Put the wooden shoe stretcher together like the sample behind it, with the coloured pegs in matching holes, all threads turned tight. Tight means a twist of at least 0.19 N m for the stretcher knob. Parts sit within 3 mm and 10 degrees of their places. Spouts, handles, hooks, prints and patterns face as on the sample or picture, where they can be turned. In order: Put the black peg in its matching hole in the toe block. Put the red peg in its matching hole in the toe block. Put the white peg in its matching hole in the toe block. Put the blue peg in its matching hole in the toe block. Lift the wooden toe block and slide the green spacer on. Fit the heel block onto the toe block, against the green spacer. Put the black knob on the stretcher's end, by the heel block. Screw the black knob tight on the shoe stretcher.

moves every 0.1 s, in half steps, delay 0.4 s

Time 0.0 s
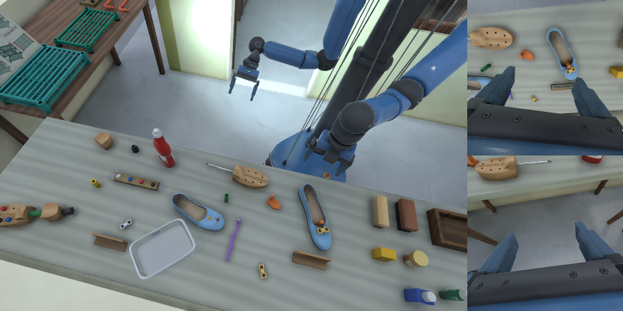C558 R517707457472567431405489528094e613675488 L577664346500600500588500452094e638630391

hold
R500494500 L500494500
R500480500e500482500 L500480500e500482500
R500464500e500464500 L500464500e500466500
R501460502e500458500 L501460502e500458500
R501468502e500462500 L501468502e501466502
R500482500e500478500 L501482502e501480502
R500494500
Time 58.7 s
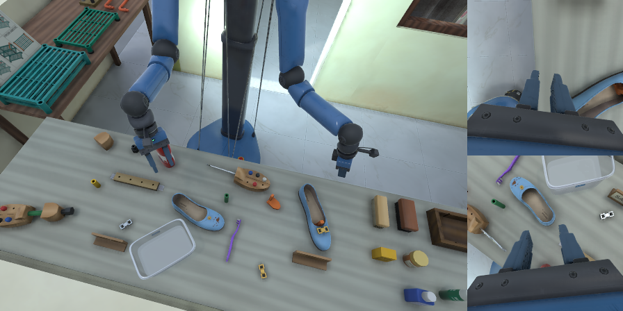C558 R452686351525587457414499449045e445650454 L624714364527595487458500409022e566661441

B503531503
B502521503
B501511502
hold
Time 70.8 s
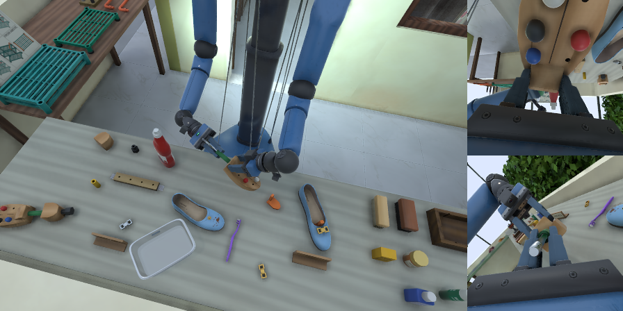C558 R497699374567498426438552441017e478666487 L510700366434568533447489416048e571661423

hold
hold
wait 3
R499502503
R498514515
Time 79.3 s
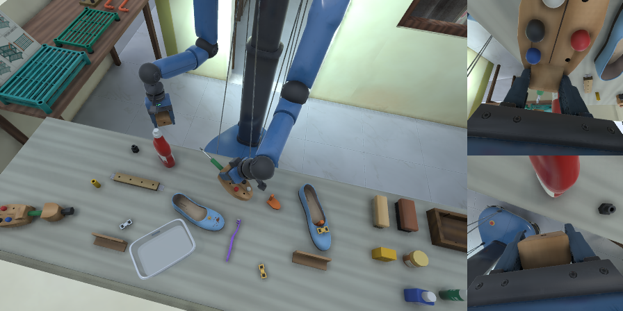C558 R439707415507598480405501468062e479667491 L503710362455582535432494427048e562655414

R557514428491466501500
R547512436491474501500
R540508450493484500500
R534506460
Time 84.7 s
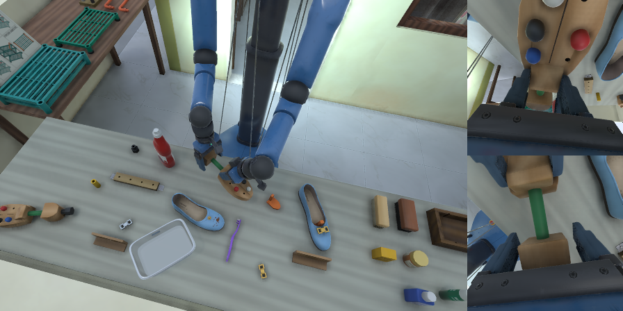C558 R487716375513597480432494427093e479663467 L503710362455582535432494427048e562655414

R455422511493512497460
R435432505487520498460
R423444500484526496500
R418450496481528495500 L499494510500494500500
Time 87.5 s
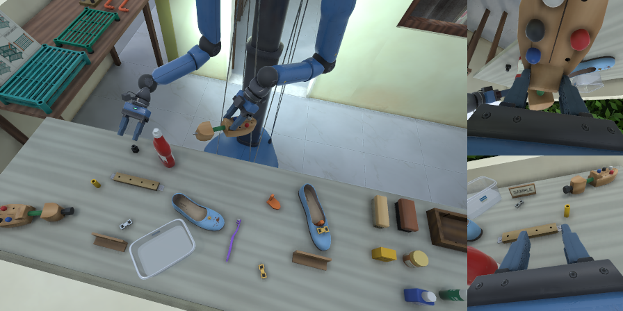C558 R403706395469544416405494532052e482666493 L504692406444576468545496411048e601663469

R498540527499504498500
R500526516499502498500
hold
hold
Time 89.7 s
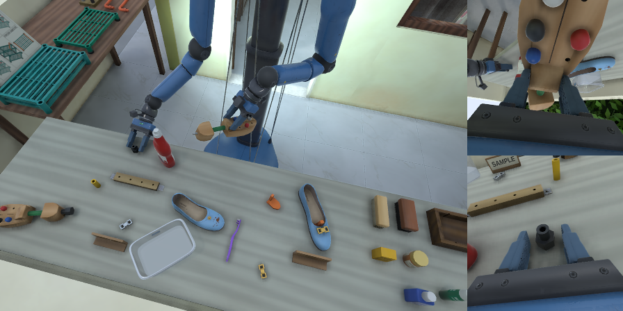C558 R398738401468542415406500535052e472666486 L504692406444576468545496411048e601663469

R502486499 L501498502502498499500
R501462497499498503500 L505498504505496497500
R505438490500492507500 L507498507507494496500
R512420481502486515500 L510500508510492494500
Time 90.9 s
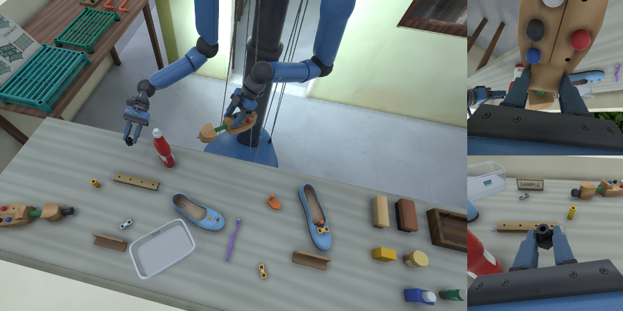C558 R404708392477540411404476514027e479667491 L505693409456584470554499416048e598664465

R536426466504480530500
R543432467503480531500 L501498502
R548440468501482532500
R551446469498482532500
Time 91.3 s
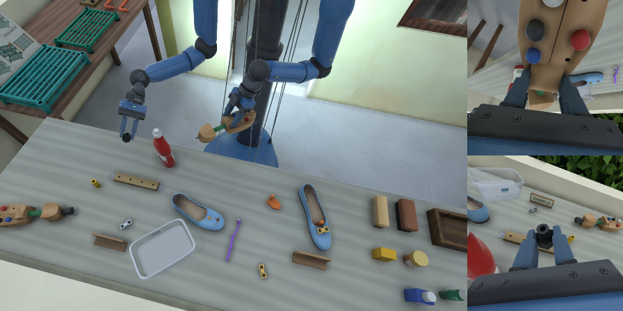C558 R409689384485541410410456494027e478667490 L504693409458585470555498417048e597665463

R556456473495482531500
R563466476494482532500
R566474481491484531500
R569482486488484531500
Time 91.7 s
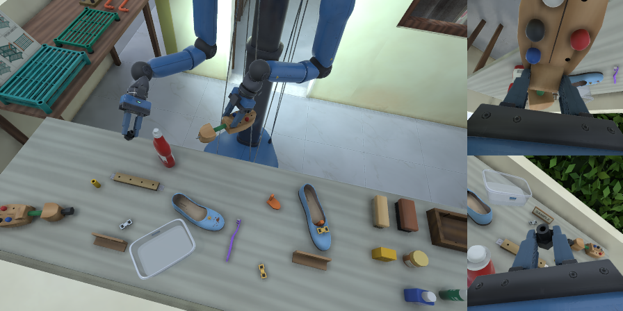C558 R419675377488540409425436481027e477667489 L504693409458585470555498417048e597665463

R569492490488482531500
R569504493490482530500
R566516500490482530500
R564526505488482531500
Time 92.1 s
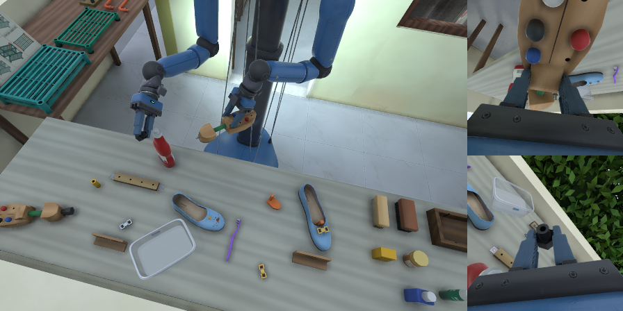C558 R433668372491533406446419477027e480667492 L504693409458585470555498417048e597665463

R558534511490482530500
R549538515490482530500
R537542515488484526500
R526544515490486522500
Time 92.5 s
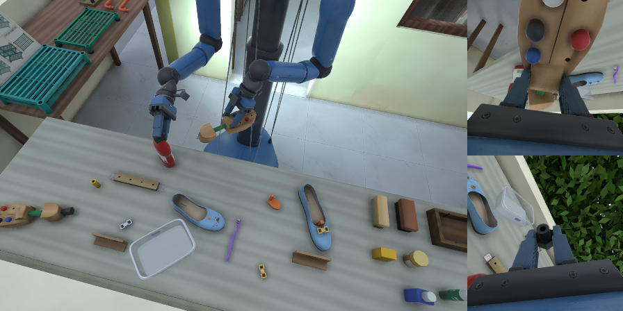C558 R448670371498524403470407478027e483666499 L504693409458585470555498417048e597665463

R517544516490486522500
R513548518490486522500
R509546518489488521500
R506540517490490518500
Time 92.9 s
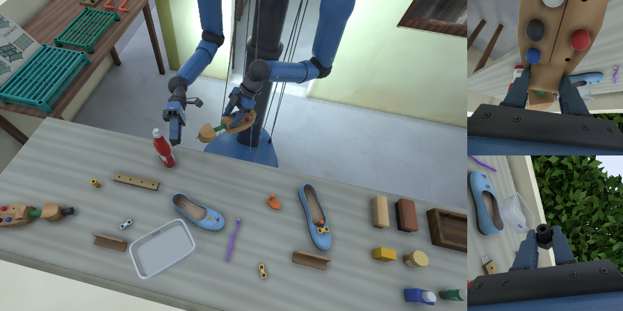C558 R458679374506516401492402484027e485665505 L504693410458585470555498417048e597665463

R505528511494492513500
R503512505497496507500
hold
hold
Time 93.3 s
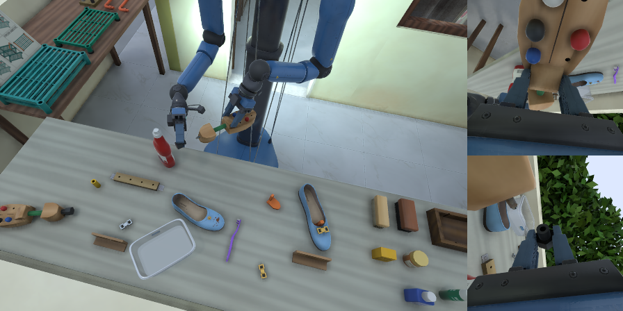C558 R460689378513509401509401492027e486665506 L504693409458585470555498417048e597665463

R515500509
R529502520
R533502524
R530502522
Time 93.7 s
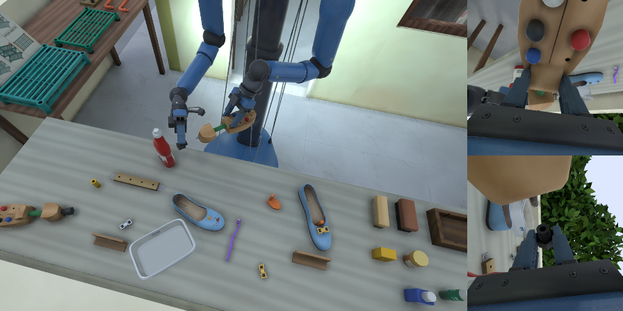C558 R460692379515508401513401494027e486665505 L504693409458585470555498417048e597665463

R522502517
R516500511
R514500508
R514502508
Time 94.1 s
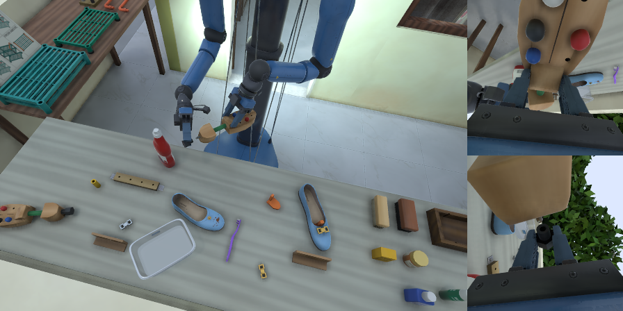C558 R466693383515508401513401494027e487664510 L504693409458585470555498417048e597665463

R512502509
R512500509501500502500
R510500505508500505500
R507500503512500509500
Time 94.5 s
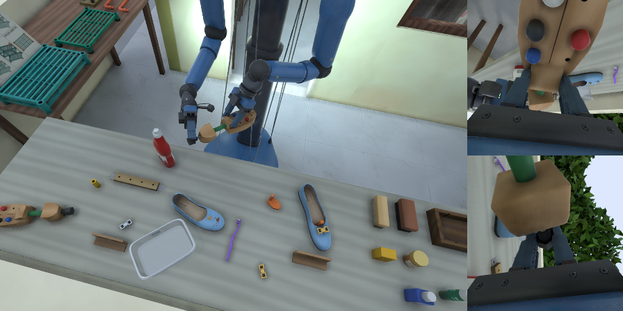C558 R470693385515508401513401494027e488663514 L504693409458585470556498417048e597665463

R504500502513500511500
R503500501513500511500
R504500502515500509500
R502500503512500509500
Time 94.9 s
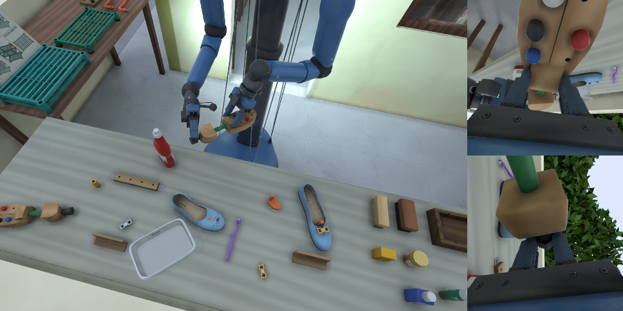C558 R472693386514512402516402490027e487663516 L505693410458585470556498417048e597664463

R502500503508500505500
hold
hold
hold
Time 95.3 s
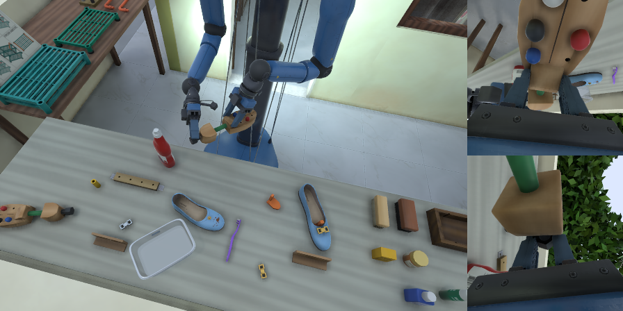C558 R472693386512524404523405479027e487662518 L505693410458585470556498417048e598664464

R503500501500500500513
hold
hold
hold
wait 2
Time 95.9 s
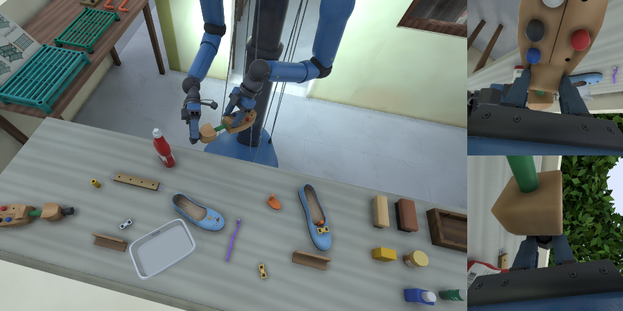C558 R472693386511526404524406477027e487662518 L505693410458585470556498417048e597665463

R495498503
R486494508
R482492520498500501506
R481490530497502502500
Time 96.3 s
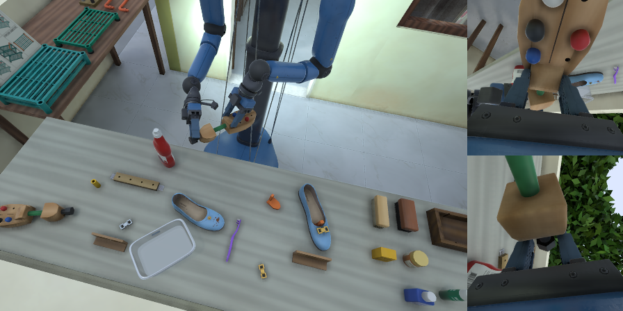C558 R472694386511526404524406477040e487662518 L504693410458585470555498417048e597665463

R492494540497504502500
R506500548496504505500
R515506554493504507500
R520510556493502507500
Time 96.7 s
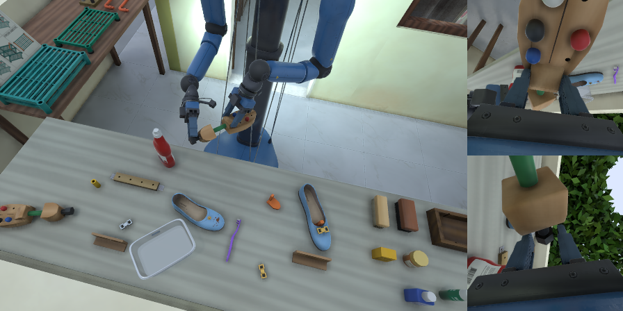C558 R469693389511526404524406478040e489661519 L504693409458585470555498417048e597665463

R522516552494500506500
R524520544494498506500
R522524536494496506500
R519524528494494506500
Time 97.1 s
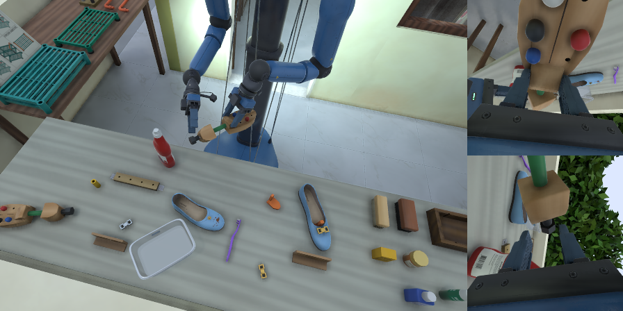C558 R470692399508522403527406481046e493658527 L504693409458585470555498417048e597665463

R522524521494492506500
R527530517493490507500
R529534513490486506500
R531536509488486507500
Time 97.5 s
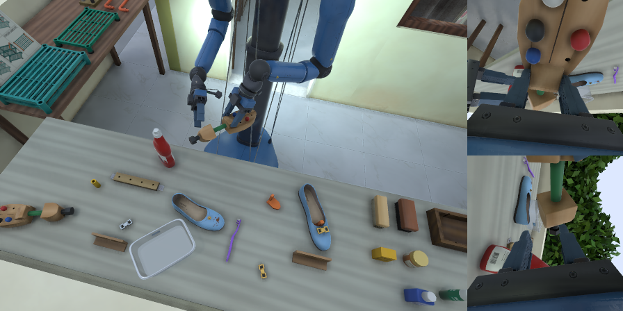C558 R475697409508518402531406485046e495653535 L504693410458585470555498417048e597665463

R531540505488486507500 L501502495500506500500
R531542500486484508500 L507510484499518498500
R527542495485484507500 L510516475501528497500
R528542492487484506500 L513522471501532497500
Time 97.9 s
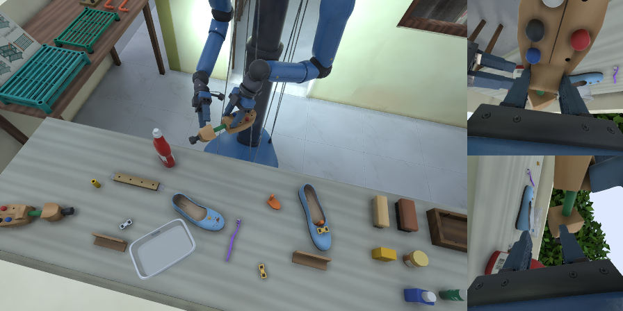C558 R480704413515513402537407493046e495654534 L504693410458585470555498417048e597665463

R528542492488484507500 L514524470499534498500
R525542492488484507500 L514524470499536498500
R524538493491484508500 L514524470498536497500
R522536494492484510500 L514526470498536497500
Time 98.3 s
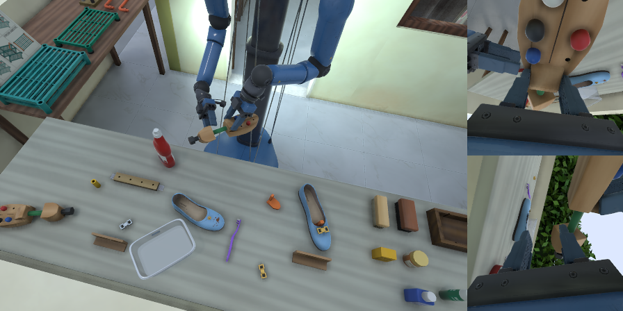C558 R487713413525503403542409508046e491658527 L505695407455586476544498410048e595665465

R518534496492482510500 L514524470499536498500
R515530498494480509500 L514524470499536498500
R508526502495482510500 L517524471499536498500
R502524508496482512500 L518524472499536498500
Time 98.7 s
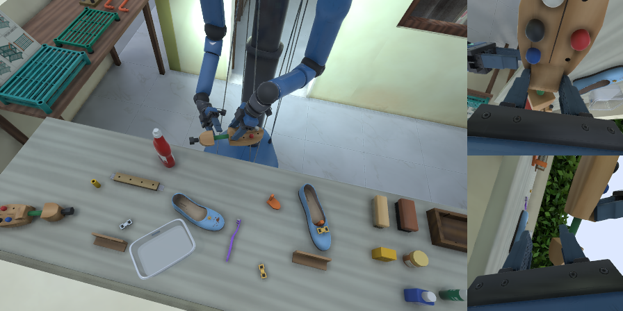C558 R492722411537497407545413521046e487663515 L509701400452587489518497402048e589666464

R494522513498482513500 L518524472498536497500
R487520517500484512500 L517522471498536497500
R485516521499484510500 L517520471501536497500
R487514517501486509500 L520522471501536497500
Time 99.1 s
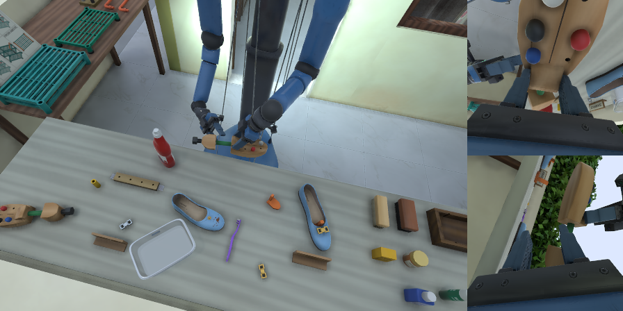C558 R495729411549494413547418532046e484666503 L512707393452587503489497401048e583666458

R492508510501492506500 L520522471499536498500
L519522470501536497500
R499500503 L522520470501536497500
L522520470499536498500
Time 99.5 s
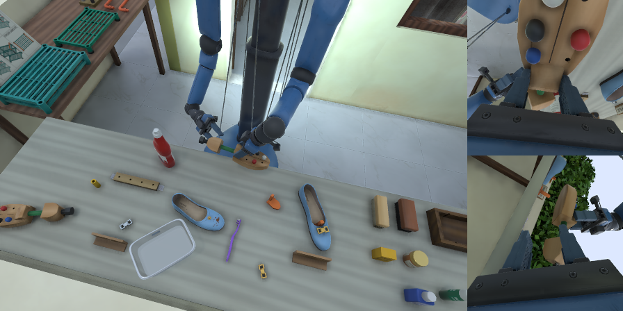C558 R493733415561498420550423540046e482666496 L516713387456588516461497408048e577666449

L518524475499532498500
L514526480499524498500
L509526488500514500500
L504528495500506500500
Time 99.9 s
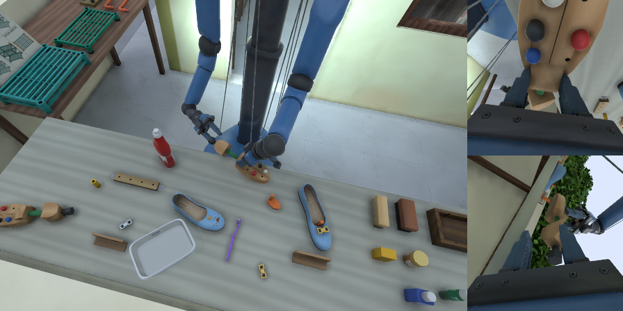C558 R492734416563500423550424541046e482666494 L520719380464589528437499423048e573665437

L504526502
L506524506
L509518506
hold
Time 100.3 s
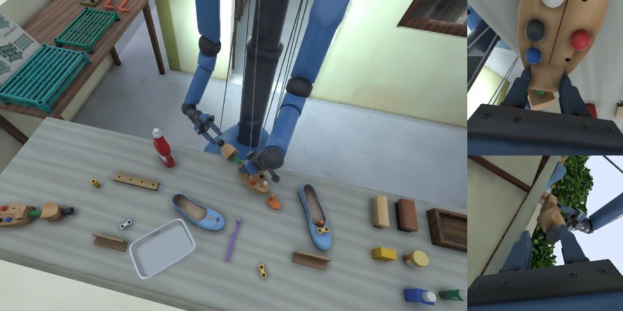C558 R492734416563500423550424541046e482666494 L523725375471589534423499436048e570662429

hold
hold
R509498488
R518498475502498499500
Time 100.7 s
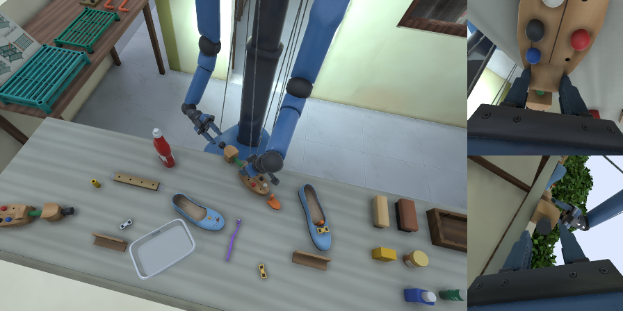C558 R492734416563500423550424541046e482666494 L524731376471589534423499437048e570662429

R522500470
R522500470501498497500 L500500500
R521500473
R517500478
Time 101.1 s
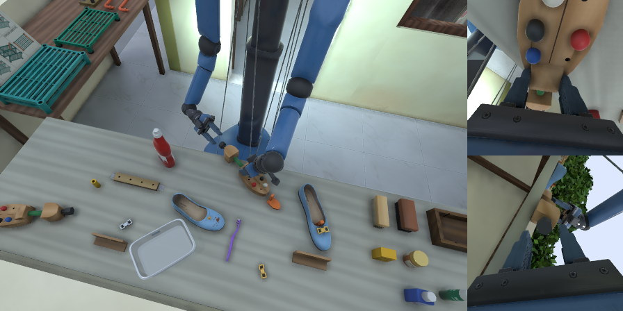C558 R493734415563500422550424541046e482666494 L525731376471589535423499436048e570662429

R509498488
hold
R501500502
R501500502500500500460
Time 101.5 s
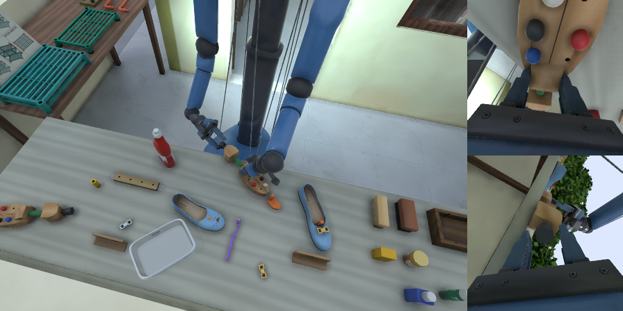C558 R498734408564500424548423541046e479667491 L525731376471589535423499436048e570662429

R500500500500500500460
R500500500500500500460
hold
R500498500500500500466
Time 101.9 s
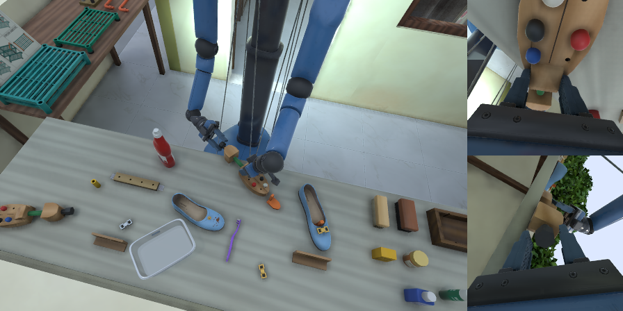C558 R499734407564500424549423541046e479667490 L525731376471589535423499436048e570662429

hold
hold
hold
hold
